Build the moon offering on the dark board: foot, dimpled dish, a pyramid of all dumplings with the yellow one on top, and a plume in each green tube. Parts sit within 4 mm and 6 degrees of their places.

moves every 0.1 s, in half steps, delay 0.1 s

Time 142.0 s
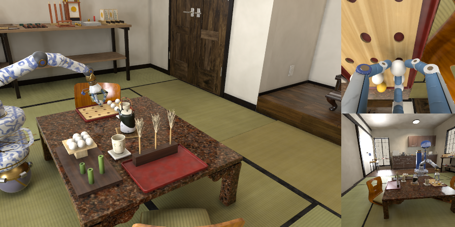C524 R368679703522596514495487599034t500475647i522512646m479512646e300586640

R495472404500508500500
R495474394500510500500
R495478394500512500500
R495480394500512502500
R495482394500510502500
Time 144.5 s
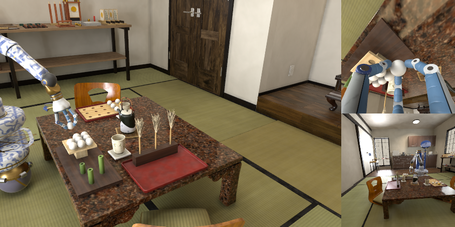C524 R364658558531595495561484578034t500475647i522512646m479512646e279556578

R512518419500506500500t500504498i495498498m504497498
R513526443498504498500
R511526471
R507524490t500503499i497498499m504498499
R504514498t500501500i499499500m501499500
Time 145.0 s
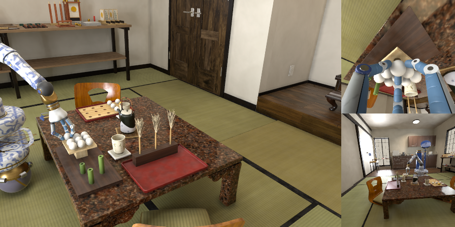C524 R367664542530595494564484575034t500475646i522513646m478512646e284563571

R502506500t500499500i501500500m500501500
Rt500499500m499501500
Rt500498500i502501500m498501500
Rt500498500
Rt500498500
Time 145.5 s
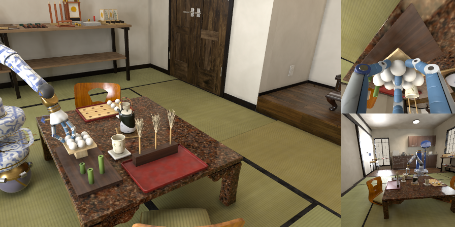C524 R368665542531595493564484575038t500473647i524514647m476514647e284563571

R500498502m499501500
R496486502t500499500
R492472504t500498500i502501500m498501500
R491460522500498500500t500498500m498501500
R492456546500496500500t500498500i502501500
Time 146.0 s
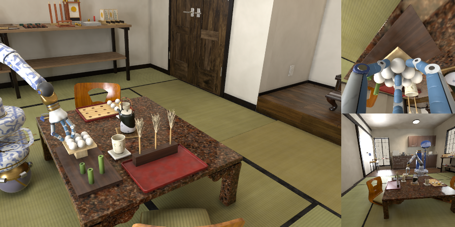C524 R367662543531595493564484575043t500470647i525514647m475515647e281560573

R500462572502490500500
R507474592502486500500
R513486603500486498500
R518492607500486498500
R517498605502486498500
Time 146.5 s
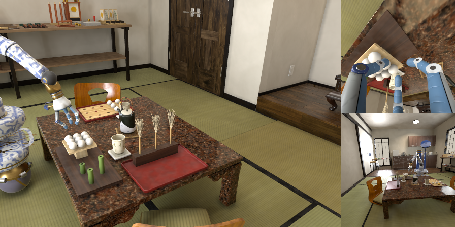C524 R368654566533595497556484581045t500469647i527515647m474515647e279554583

R519500603502486498500
R519506603500486498500
R521510603500484498500
R521514601502484498500
R523516601502484498500
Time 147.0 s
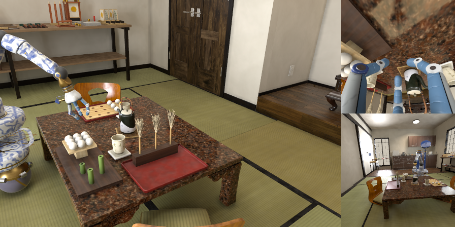C524 R374655594534594502544483588045t500469647i527515647m474515647e283555592

R523518601502484498500
R523520603502482498500
R523524599502480498500
R527526599502480496500
R527526597500478496500
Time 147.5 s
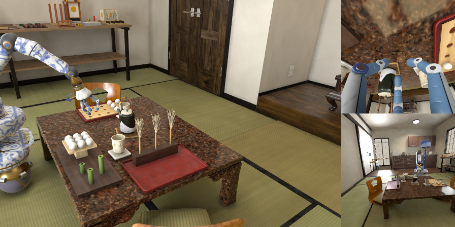C524 R380661622535593509528481594045t500469647i527515647m474515647e292562601

R525526597500478496500
R525524597502478496500
R527522599502480496500
R527518601502480496500
R525516599502480496500
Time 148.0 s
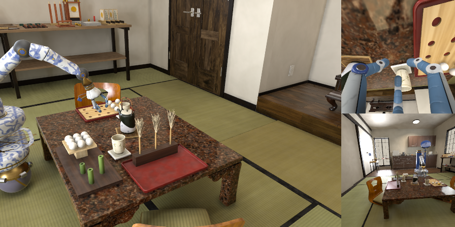C524 R387667646535593515510480598045t500469647i527515647m474515647e300570609

R525516599502482496500
R525516599502484496500
R525514597502488496500
R524512585500492498500
R517510563500494498500
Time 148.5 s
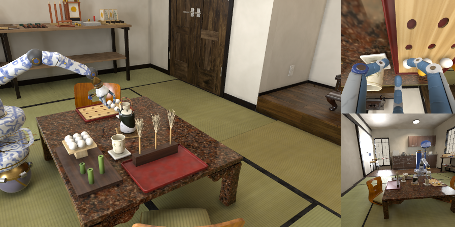C524 R394672676534592521493480598045t500469647i527515647m474515647e308588625

R512508539
R507502520
hold
R500500500
hold
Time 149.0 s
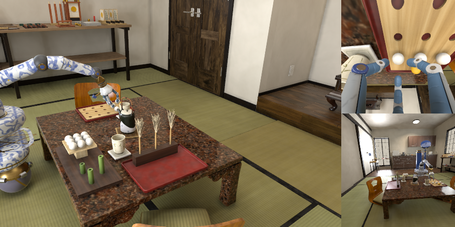C524 R397673684534591522491480598045t500469647i527515647m474515647e309593629

Rt500502500i499499500m501499500
R504510502t500503499i495497498m505497498
R510524505t500502500i499499500m501499500
R517538511
R519544513i501501501
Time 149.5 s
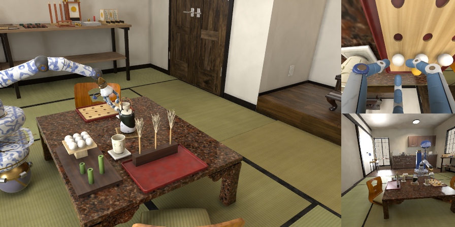C524 R398677684534591522491480598040t500471646i524514646m476514646e311598631

R515540511
R512530507
R506516504
hold
R500498500
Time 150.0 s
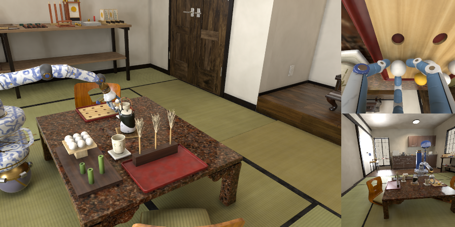C524 R401685687534591522491480598041t500471647i525514647m475514647e312607633

Rt500503500i497498500m503499500
Rt500505500i495497500m505498500
Rt500505500
Rt500501499i498499499m502499499
Rt500503498i494497497m505497497
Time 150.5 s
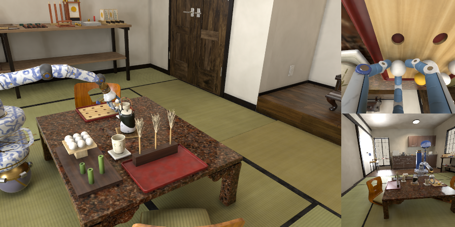C524 R401685687534591522491480598035t500475647i522513647m478513647e312607633

hold
Ri495497498m505497498
hold
hold
R498486498
R494470492500502500500
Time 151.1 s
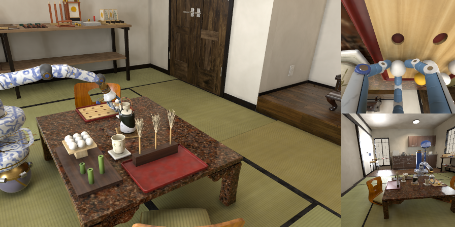C524 R401684687534591522491480598034t500475646i522512646m478512646e312606633

R488454469500504500500
R485446443500506502500
R482448421500508502500
R481458409500512502500e483424437
R483464401500514504500
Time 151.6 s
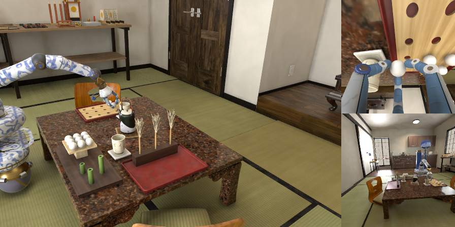C524 R397672670536591520498479598034t500475646i522512646m478512646e308586621

R483466397498514504500
R485468397498514504500
R485470397500514504500
R487470399500514502500
R489470398498514502500
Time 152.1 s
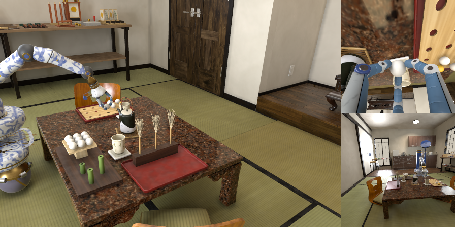C524 R393663642536592515512479597034t500475646i522512646m478512646e301572606

R489468398498516504500
R491466398498518504500
R493466398498520504500
R495466398498520504500
R495468398498522504500
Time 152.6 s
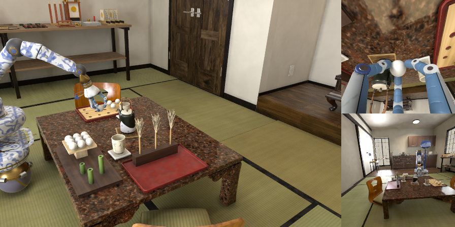C524 R390654614536593508529481594034t500475646i522512646m478512646e294564595

R497470400500522504500
R497476398500520502500
R497482394498518502500
R497488394498518504500
R495494394498516504500
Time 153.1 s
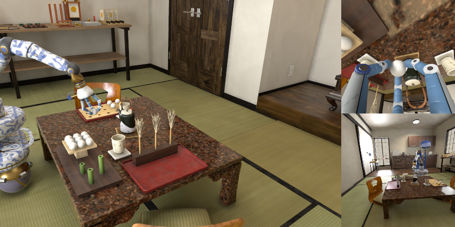C524 R389649585534594501546482587034t500475646i522512646m478512646e291563586

R494498392498514502500
R494502392500514500500
R495508394500516502500
R495510394498514502500
R497518396498514502500
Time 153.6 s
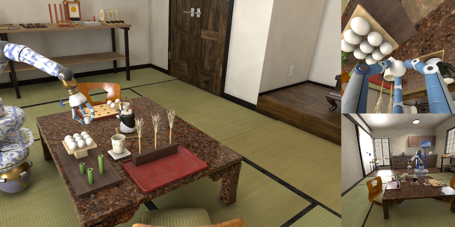C524 R387650556532595497558483580034t500475646i522512646m478512646e292567576

R497524402498514502500
R502532422500510500500
R505532448500506500500
R507530474
R506524492i497498499m503498499
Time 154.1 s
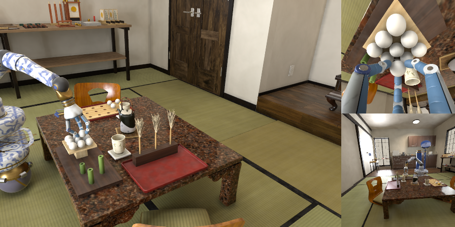C524 R388658538530595494564484575034t500475646i522512646m478512646e296576568

R504514500t500501500i499499500m501499500
R502506500t500499500i501500500m499500500
Rt500498500i501501500m499501500
Rt500498500i502501500m499501500
hold
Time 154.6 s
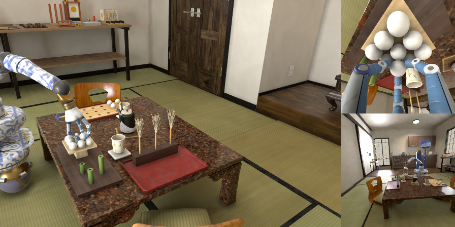C524 R388659538530595494564484575037t500473646i523513646m477513646e296577568

hold
Rt500499500
hold
hold
Rt500501500
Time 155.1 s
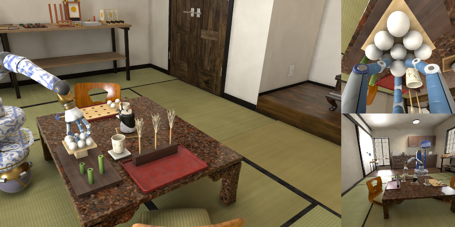C524 R389659538530595494564484575039t500472646i523513646m476514646e296577568

Ri501501500
hold
hold
Ri501501500
R500498500
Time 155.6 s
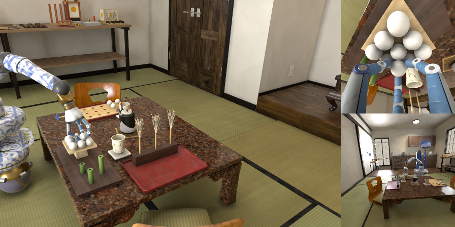C524 R389659538530595494564484575039t500473646i524513646m476514646e296577568

R496486500
R490472507t500498500i502501500m498501499
R487464529500498500500t500497500i502501500m497501500
R487464553500496500500m497502500
R490472579500492498500
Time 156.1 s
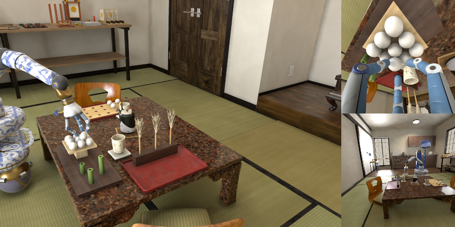C524 R386653544531595494563484576044t500470646i526515646m474515646e293571571

R493482600500488498500t500499500
R494492608500488500500
R496498610502488500500
R498502608502488500500
R498506608500488500500
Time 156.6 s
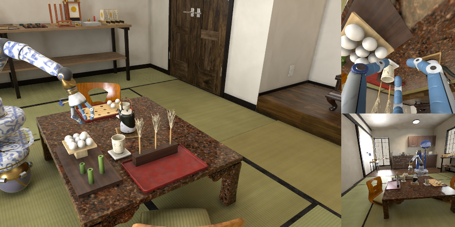C524 R385651573533594498554483582045t500469646i526515646m473516646e289562583

R497510606500490500500
R499510606502490500500
R500512608502488498500
R501514606500486498500
R501516606500486498500
